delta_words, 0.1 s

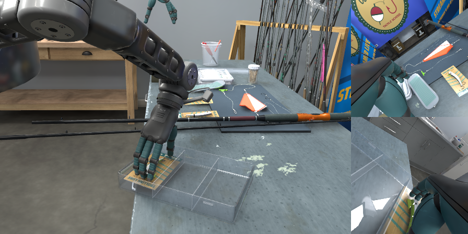R -33 376 642, -8 100 4, -42 0 -91, 96, tips 15 -14 122, 21 102 125, 4 102 126, -12 102 122. L -64 97 1339, 0 100 0, -100 0 -4, 96, tips 15 12 123, 21 -106 124, 4 -106 125, -13 -107 122. Base. Camera 410, 1 37 93, 100 -1 0

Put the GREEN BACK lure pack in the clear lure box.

R left 1 down 11 near 1 tipnear 2 tipright 4 close 10t497513502i500484503m501491500r501495501 L right 0
